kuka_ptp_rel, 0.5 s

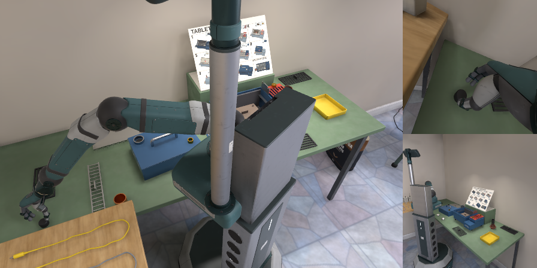R joints -51 68 69 5 16, 492 578 52, -11 14 -98, 78 62 0, 46, tips 15 17 124, 24 78 125, 6 78 125. Torso joints 650. Base. Camera -328 499 960, 52 -51 -69, -72 -69 -3

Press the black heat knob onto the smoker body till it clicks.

PTP_REL {A1 0.03, A2 3.74, A3 -2.26, A4 -1.49, A5 -0.03}
